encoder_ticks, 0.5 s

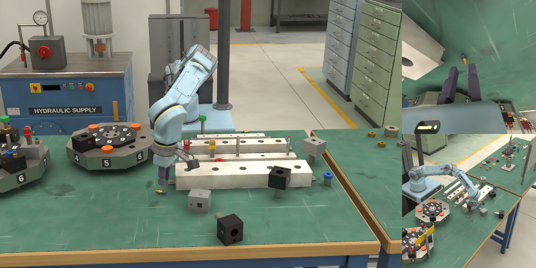R joints -13 64 -43 52 6 91 66, 734 -54 55, -5 -11 -99, 92 -39 0, 21. Torso joints 481. Base. Camera 1800 0 655, -92 4 -40, 5 100 0
1902,2776,1555,2635,2111,3086,2804,21,481,0,0,2048

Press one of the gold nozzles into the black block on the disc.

1894,2792,1560,2681,2149,3012,2826,21,481,0,0,2048
